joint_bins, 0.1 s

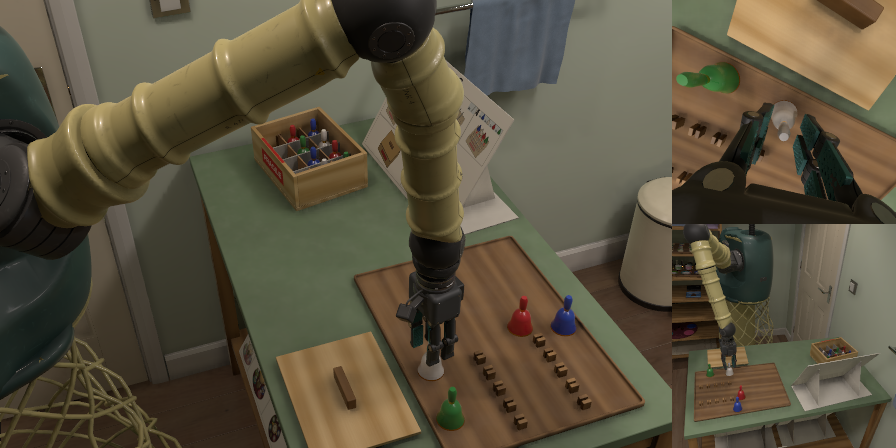R joints 133 37 -10 116 -62 -18 41, 561 -493 77, 0 0 -100, 25 97 0, 38. Torso joints 737. Base. Camera -190 -1130 1125, 51 59 -62, 74 -67 -4

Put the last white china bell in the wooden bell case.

128 128 128 128 128 128 128 19 128 128 128 128
